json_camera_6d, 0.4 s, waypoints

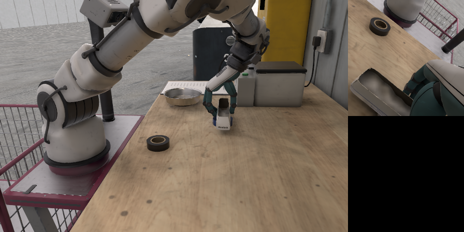R 150 -16 838, 17 92 35, -98 13 14, 37, tips 16 17 125, 21 70 125, 4 69 125, -12 66 122. Camera 341, -4 -93 -37
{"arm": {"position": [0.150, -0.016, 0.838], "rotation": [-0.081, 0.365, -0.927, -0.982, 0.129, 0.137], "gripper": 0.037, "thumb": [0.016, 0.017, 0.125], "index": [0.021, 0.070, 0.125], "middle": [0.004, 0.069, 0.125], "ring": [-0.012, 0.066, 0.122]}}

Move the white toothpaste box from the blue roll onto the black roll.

{"arm": {"position": [0.150, -0.027, 0.833], "rotation": [-0.081, 0.365, -0.928, -0.982, 0.129, 0.137], "gripper": 0.021, "thumb": [0.016, 0.030, 0.123], "index": [0.021, 0.064, 0.124], "middle": [0.004, 0.065, 0.124], "ring": [-0.012, 0.065, 0.121]}}
